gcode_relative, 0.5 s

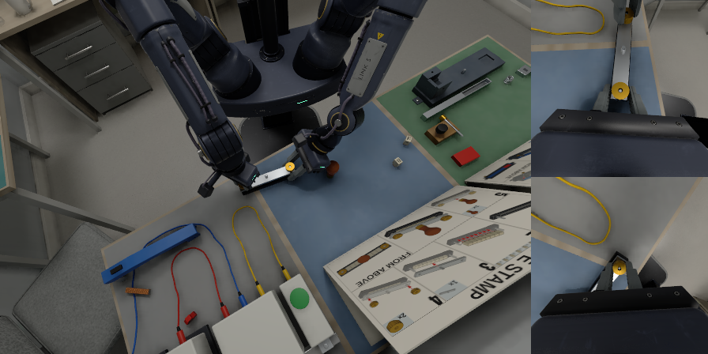R 454 -177 53, 0 -1 -100, -66 -75 1, 22. L 434 -40 20, 10 -64 -76, -99 -16 0, 32. Camera 734 -87 705, -40 -3 -92, 18 98 -12

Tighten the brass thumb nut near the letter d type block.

T1 G91 G1 X0.0 Y0.0 Z0.0 A0.0 B0.0 C-3.5 S10.7
T2 G91 G1 X-0.6 Y0.3 Z0.9 A0.0 B0.1 C-0.6 S22.1
